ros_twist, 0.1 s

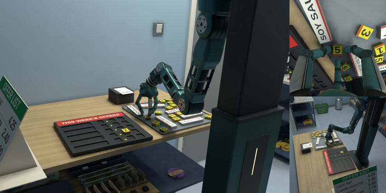R 473 -5 823, 0 -1 -100, -79 -62 1, 42, tips 0 -30 152, 26 15 153, -25 14 152. Base. Camera -674 781 1377, 79 -52 -32, -54 -84 5

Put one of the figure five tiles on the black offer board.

twist: {linear: {x: 0.006, y: -0.001, z: -0.032}, angular: {x: 0.03, y: -0.05, z: -0.04}}
gripper: {position: 0.042}
thumb: {thumb_x: 0.000, thumb_y: 0.000, thumb_z: 0.000}
index: {index_x: 0.000, index_y: 0.000, index_z: 0.000}
middle: {middle_x: 0.000, middle_y: 0.000, middle_z: 0.000}
cmd_vel: {linear: {x: 0.000, y: 0.000}, angular: {z: 0.00}}
